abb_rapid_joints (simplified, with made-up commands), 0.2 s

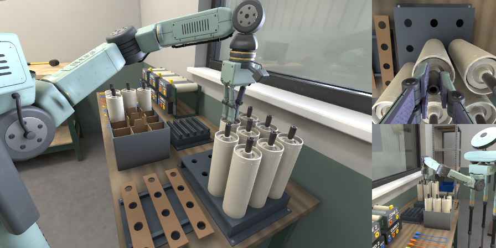R joints 10 113 79 88 67 101 38, 499 -442 207, 0 0 -100, 64 -77 0, 13. Torso joints 605. Base. Camera -2 -407 403, 88 18 -44, 22 -97 5
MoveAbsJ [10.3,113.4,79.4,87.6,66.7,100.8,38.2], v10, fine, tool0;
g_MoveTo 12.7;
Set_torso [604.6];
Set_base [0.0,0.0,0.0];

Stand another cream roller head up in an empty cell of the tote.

MoveAbsJ [10.4,113.8,79.1,87.1,66.4,101.2,38.4], v20, fine, tool0;
g_MoveTo 0.0;
Set_base [0.0,0.2,0.0];
